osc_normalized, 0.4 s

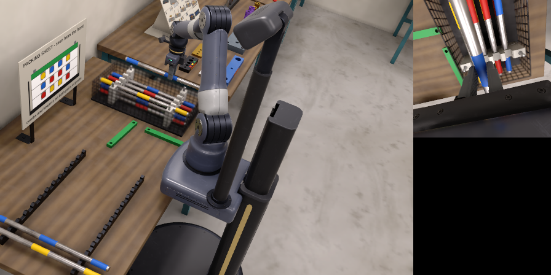R 368 -337 1028, 0 1 -100, 3 -100 -1, 19. Base. Camera -186 1260 2137, 16 -75 -64, -91 -36 21

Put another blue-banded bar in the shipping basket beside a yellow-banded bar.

[-0.005, -0.050, 0.003, 0.000, 0.000, 0.000, 1.00, 0.000, 0.000, 0.000]
